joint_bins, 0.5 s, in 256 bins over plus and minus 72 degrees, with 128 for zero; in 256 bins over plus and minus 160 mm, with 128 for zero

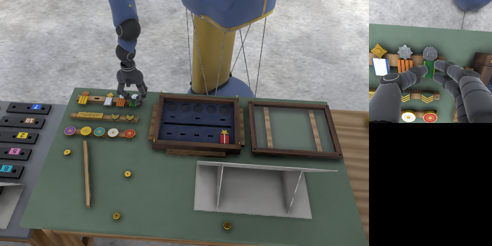R joints 23 129 -66 118 -43 16 45, 255 -822 44, 0 1 -100, 64 77 0, 12, tips 0 -18 177, 15 17 179, -15 17 178. Torso joints 630. Base. Camera 1185 -1227 1094, -51 38 -78, 59 81 1

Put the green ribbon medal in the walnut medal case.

128 132 133 129 125 133 129 0 128 137 123 128 122 124 128 121 124 128 128 128 128
